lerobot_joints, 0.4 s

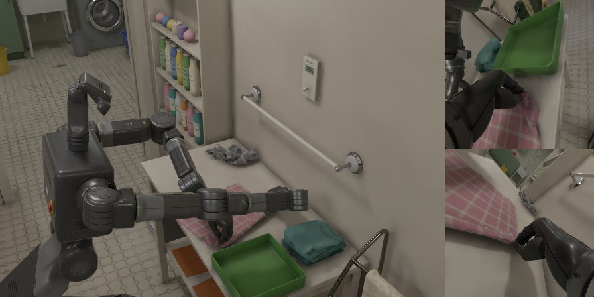R joints 89 10 -116 7 -6 78 71, 685 -137 764, 14 31 -94, 0 95 32, 0, tips 17 45 122, 19 59 126, 4 57 125, -12 52 122, -27 54 109. L joints 97 -3 -103 92 54 -54 60, 432 -198 767, 0 1 -100, -65 76 0, 0, tips 12 -50 122, 23 -52 126, 4 -54 127, -13 -47 122, -28 -49 109. Torso joints 182. Base. Camera -72 -1310 1841, 37 78 -50, 90 -44 -2
{"right_j1.pos": 88.6, "right_j2.pos": 10.0, "right_j3.pos": -115.9, "right_j4.pos": 7.5, "right_j5.pos": -6.1, "right_j6.pos": 78.5, "right_j7.pos": 71.1, "right_grip.pos": 0, "right_thumb_x.pos": 16.6, "right_thumb_y.pos": 45.1, "right_thumb_z.pos": 121.9, "right_index_x.pos": 19.4, "right_index_y.pos": 58.8, "right_index_z.pos": 125.7, "right_middle_x.pos": 3.6, "right_middle_y.pos": 57.3, "right_middle_z.pos": 125.1, "right_ring_x.pos": -12.4, "right_ring_y.pos": 51.9, "right_ring_z.pos": 121.6, "right_little_x.pos": -27.2, "right_little_y.pos": 54.1, "right_little_z.pos": 108.9, "left_j1.pos": 96.9, "left_j2.pos": -3.0, "left_j3.pos": -103.3, "left_j4.pos": 92.3, "left_j5.pos": 54.2, "left_j6.pos": -54.4, "left_j7.pos": 60.0, "left_grip.pos": 0, "left_thumb_x.pos": 12.1, "left_thumb_y.pos": -50.2, "left_thumb_z.pos": 122.1, "left_index_x.pos": 22.7, "left_index_y.pos": -52.4, "left_index_z.pos": 126.3, "left_middle_x.pos": 4.2, "left_middle_y.pos": -53.8, "left_middle_z.pos": 127.0, "left_ring_x.pos": -12.6, "left_ring_y.pos": -46.7, "left_ring_z.pos": 122.0, "left_little_x.pos": -27.9, "left_little_y.pos": -48.9, "left_little_z.pos": 109.4, "t1.pos": 181.8, "forward.pos": 0.0, "left.pos": 0.0, "turn_left.pos": 0.0}

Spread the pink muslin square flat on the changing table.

{"right_j1.pos": 88.7, "right_j2.pos": 9.8, "right_j3.pos": -116.0, "right_j4.pos": 7.0, "right_j5.pos": -6.2, "right_j6.pos": 78.7, "right_j7.pos": 71.3, "right_grip.pos": 0, "right_thumb_x.pos": 18.7, "right_thumb_y.pos": 67.2, "right_thumb_z.pos": 110.6, "right_index_x.pos": 19.6, "right_index_y.pos": 39.8, "right_index_z.pos": 117.7, "right_middle_x.pos": 4.3, "right_middle_y.pos": 48.8, "right_middle_z.pos": 121.2, "right_ring_x.pos": -12.4, "right_ring_y.pos": 51.8, "right_ring_z.pos": 121.6, "right_little_x.pos": -27.0, "right_little_y.pos": 54.1, "right_little_z.pos": 108.9, "left_j1.pos": 96.8, "left_j2.pos": -3.0, "left_j3.pos": -103.1, "left_j4.pos": 92.0, "left_j5.pos": 54.8, "left_j6.pos": -54.5, "left_j7.pos": 59.5, "left_grip.pos": 0, "left_thumb_x.pos": 18.7, "left_thumb_y.pos": -74.0, "left_thumb_z.pos": 109.3, "left_index_x.pos": 18.8, "left_index_y.pos": -32.3, "left_index_z.pos": 117.1, "left_middle_x.pos": 5.0, "left_middle_y.pos": -42.2, "left_middle_z.pos": 120.8, "left_ring_x.pos": -12.6, "left_ring_y.pos": -46.6, "left_ring_z.pos": 122.0, "left_little_x.pos": -27.8, "left_little_y.pos": -48.8, "left_little_z.pos": 109.4, "t1.pos": 182.0, "forward.pos": 0.1, "left.pos": 0.2, "turn_left.pos": 0.0}
